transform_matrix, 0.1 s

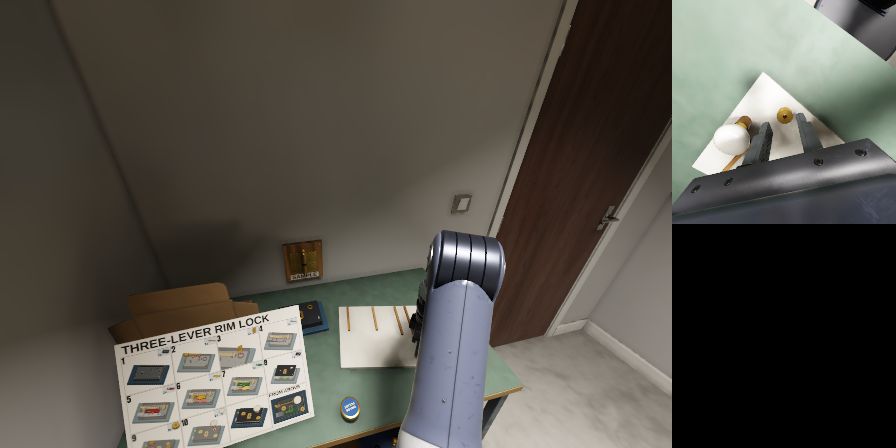R 434 -289 60, 0 0 -100, -65 76 0, 36. Base. Camera 28 124 776, 84 -27 -47, -31 -95 0
matrix: -0.757 -0.653 -0.004 0.434 -0.653 0.757 0.000 -0.289 0.003 0.002 -1.000 0.060; gripper: 0.036
base: 0.000 0.000 0.000

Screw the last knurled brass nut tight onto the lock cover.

matrix: -0.757 -0.653 -0.003 0.434 -0.653 0.757 0.000 -0.289 0.003 0.002 -1.000 0.058
